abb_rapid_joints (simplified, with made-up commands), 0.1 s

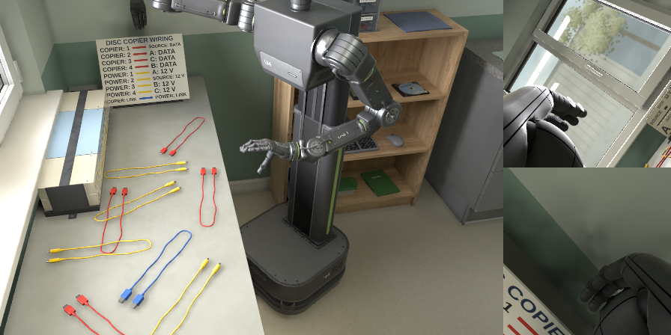R joints 105 44 90 59 -108 -72 10, 230 -763 1086, 14 35 -93, -36 -85 -37, 35, tips 13 16 104, 17 65 105, 4 63 105, -10 63 103, -22 63 92. L joints -44 9 -6 128 -52 22 40, 337 104 935, 82 -28 -49, -37 40 -84, 81, tips 13 10 103, 18 -89 104, 3 -90 105, -11 -90 102, -24 -88 86. Torso joints 787. Base. Camera 1074 956 1783, -52 -60 -62, -76 65 1
T_ROB_R: MoveAbsJ [105.0,43.9,90.3,59.5,-107.6,-71.5,10.5], v10, fine, tool0;
T_ROB_R: g_MoveTo 35.4;
T_ROB_R: Set_thumb [12.5,15.8,104.2];
T_ROB_R: Set_index [17.4,64.5,104.6];
T_ROB_R: Set_middle [3.6,63.1,105.1];
T_ROB_R: Set_ring [-10.3,63.1,102.6];
T_ROB_R: Set_little [-22.3,62.7,91.9];
T_ROB_L: MoveAbsJ [-43.9,8.6,-6.0,127.8,-51.7,22.0,40.3], v10, fine, tool0;
T_ROB_L: g_MoveTo 80.6;
T_ROB_L: Set_thumb [12.7,10.4,103.3];
T_ROB_L: Set_index [17.7,-89.1,104.2];
T_ROB_L: Set_middle [3.3,-89.6,105.2];
T_ROB_L: Set_ring [-10.5,-90.1,102.1];
T_ROB_L: Set_little [-23.6,-87.9,85.7];
Set_torso [786.6];
Set_base [0.0,0.0,0.0];

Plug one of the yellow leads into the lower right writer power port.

T_ROB_R: MoveAbsJ [105.2,44.1,89.9,59.0,-107.5,-71.9,10.6], v30, fine, tool0;
T_ROB_R: g_MoveTo 35.0;
T_ROB_R: Set_thumb [12.5,15.2,104.0];
T_ROB_R: Set_index [17.4,63.3,105.1];
T_ROB_R: Set_middle [3.7,63.8,105.0];
T_ROB_R: Set_ring [-10.3,64.0,102.5];
T_ROB_R: Set_little [-23.1,65.6,91.6];
Set_base [0.1,-0.2,0.0];
